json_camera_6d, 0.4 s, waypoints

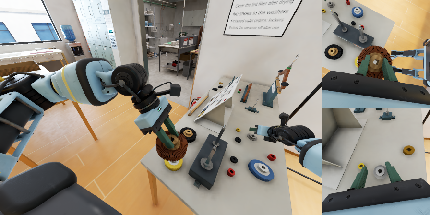R 551 131 615, 20 12 97, 96 16 -22, 51. L 33 95 330, 52 80 30, -41 54 -73, 35. Base. Camera 1323, 0 -80 -60
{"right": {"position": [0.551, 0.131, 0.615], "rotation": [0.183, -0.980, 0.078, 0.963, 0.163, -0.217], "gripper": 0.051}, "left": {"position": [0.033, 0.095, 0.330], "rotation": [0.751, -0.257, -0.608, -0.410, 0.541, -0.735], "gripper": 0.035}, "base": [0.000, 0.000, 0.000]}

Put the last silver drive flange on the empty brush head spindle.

{"right": {"position": [0.559, 0.128, 0.621], "rotation": [0.200, -0.978, 0.066, 0.955, 0.180, -0.235], "gripper": 0.051}, "left": {"position": [0.033, 0.095, 0.329], "rotation": [0.750, -0.258, -0.609, -0.410, 0.541, -0.735], "gripper": 0.023}, "base": [0.000, 0.000, 0.000]}
